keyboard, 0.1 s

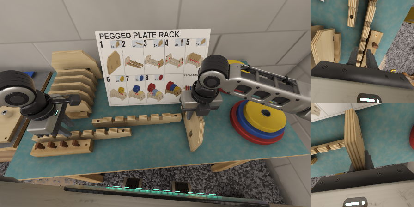R 133 431 236, -1 100 0, 100 1 8, 15. L -294 430 186, 1 100 0, 8 0 -100, 25. Base. Head 4 56. Camera 525, 0 83 56, 100 0 0

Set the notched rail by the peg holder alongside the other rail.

R> x14 L> f7
